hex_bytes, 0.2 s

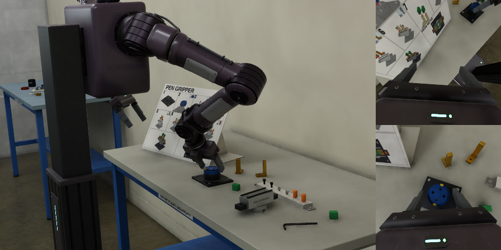R 54 569 1857, 36 81 47, 79 0 -61, 72. L -228 465 2179, 53 82 -22, -38 0 -93, 110. Base. Camera 621, -1 22 98, 100 5 0

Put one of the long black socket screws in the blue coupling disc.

85F83570B7FF7A77FFB57800800800800800800000800800800
